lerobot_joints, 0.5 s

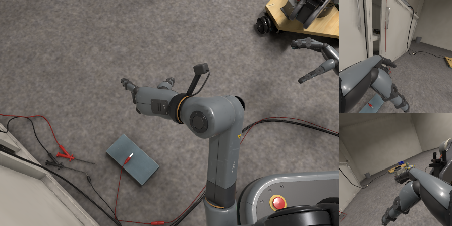R joints 50 61 -74 95 -131 -13 -94, 559 -10 314, 4 91 -41, 97 6 23, 96, tips 17 -13 122, 29 106 124, 6 107 125, -18 107 121. L joints -8 13 10 140 -24 -90 96, 439 461 439, 72 10 -68, 10 -99 -4, 71, tips 17 13 122, 29 -105 124, 6 -44 80, -13 -40 72. Torso joints 50. Camera 105 436 1074, 37 -4 -93, -6 -100 2
{"right_j1.pos": 49.7, "right_j2.pos": 61.2, "right_j3.pos": -73.7, "right_j4.pos": 95.0, "right_j5.pos": -130.6, "right_j6.pos": -13.2, "right_j7.pos": -94.2, "right_grip.pos": 100, "right_thumb_x.pos": 16.8, "right_thumb_y.pos": -12.7, "right_thumb_z.pos": 121.9, "right_index_x.pos": 29.1, "right_index_y.pos": 105.9, "right_index_z.pos": 123.5, "right_middle_x.pos": 5.6, "right_middle_y.pos": 107.0, "right_middle_z.pos": 124.6, "right_ring_x.pos": -18.0, "right_ring_y.pos": 106.8, "right_ring_z.pos": 121.1, "left_j1.pos": -7.7, "left_j2.pos": 13.5, "left_j3.pos": 10.4, "left_j4.pos": 139.9, "left_j5.pos": -24.3, "left_j6.pos": -90.3, "left_j7.pos": 95.7, "left_grip.pos": 74, "left_thumb_x.pos": 16.8, "left_thumb_y.pos": 12.9, "left_thumb_z.pos": 121.9, "left_index_x.pos": 28.9, "left_index_y.pos": -104.8, "left_index_z.pos": 123.6, "left_middle_x.pos": 5.6, "left_middle_y.pos": -43.8, "left_middle_z.pos": 79.9, "left_ring_x.pos": -12.9, "left_ring_y.pos": -39.6, "left_ring_z.pos": 71.8, "t1.pos": 50.0}

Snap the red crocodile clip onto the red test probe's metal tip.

{"right_j1.pos": 49.7, "right_j2.pos": 61.2, "right_j3.pos": -73.7, "right_j4.pos": 94.9, "right_j5.pos": -130.6, "right_j6.pos": -13.2, "right_j7.pos": -94.2, "right_grip.pos": 100, "right_thumb_x.pos": 16.8, "right_thumb_y.pos": -12.7, "right_thumb_z.pos": 121.9, "right_index_x.pos": 29.1, "right_index_y.pos": 105.9, "right_index_z.pos": 123.5, "right_middle_x.pos": 5.6, "right_middle_y.pos": 107.0, "right_middle_z.pos": 124.6, "right_ring_x.pos": -18.0, "right_ring_y.pos": 106.8, "right_ring_z.pos": 121.1, "left_j1.pos": -12.0, "left_j2.pos": 12.9, "left_j3.pos": 12.8, "left_j4.pos": 136.4, "left_j5.pos": -21.0, "left_j6.pos": -82.7, "left_j7.pos": 94.1, "left_grip.pos": 53, "left_thumb_x.pos": 16.9, "left_thumb_y.pos": -0.2, "left_thumb_z.pos": 123.2, "left_index_x.pos": 27.6, "left_index_y.pos": -88.8, "left_index_z.pos": 122.7, "left_middle_x.pos": 5.6, "left_middle_y.pos": -43.8, "left_middle_z.pos": 74.9, "left_ring_x.pos": -12.9, "left_ring_y.pos": -40.6, "left_ring_z.pos": 66.8, "t1.pos": 49.9}
